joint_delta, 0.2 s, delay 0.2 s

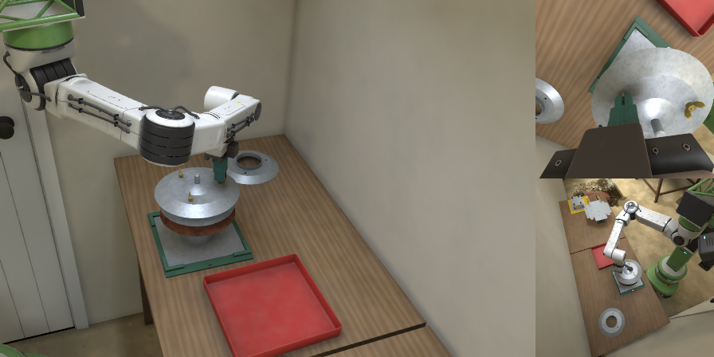R joints 80 92 -104 112 -94 76 -88, 686 -171 199, 0 0 -100, -87 -49 0, 2. Torso joints 558. Base. Camera 5 -1141 1044, 54 61 -58, 78 -63 6

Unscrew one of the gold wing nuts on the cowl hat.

R501501501502502501275506 B500500500
